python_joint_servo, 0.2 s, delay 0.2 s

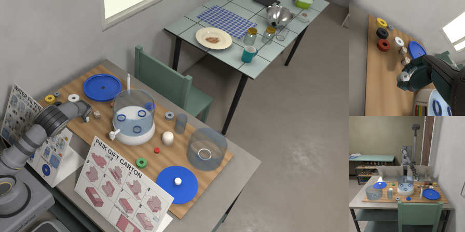R joints 15 52 34 94 -7 10 -37, 556 166 92, 0 0 -100, 72 70 0, 24, tips 13 20 105, 20 56 105, 5 57 105. Torso joints 579. Base. Camera -45 -706 1317, 57 34 -75, 62 -78 11
arm.servo_j([0.264, 0.912, 0.586, 1.642, -0.118, 0.178, -0.654])
arm.gripper.move(0.024)
arm.move_thumb(0.013, 0.020, 0.105)
arm.move_index(0.020, 0.056, 0.105)
arm.move_middle(0.005, 0.057, 0.105)
torso.move(0.579)
base.move(0.000, 0.000, 0.000)

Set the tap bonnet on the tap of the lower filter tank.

arm.servo_j([-0.215, 0.520, -0.093, 1.829, 0.110, 0.143, -0.072])
arm.gripper.move(0.009)
arm.move_thumb(0.013, 0.028, 0.103)
arm.move_index(0.020, 0.053, 0.104)
arm.move_middle(0.005, 0.052, 0.103)
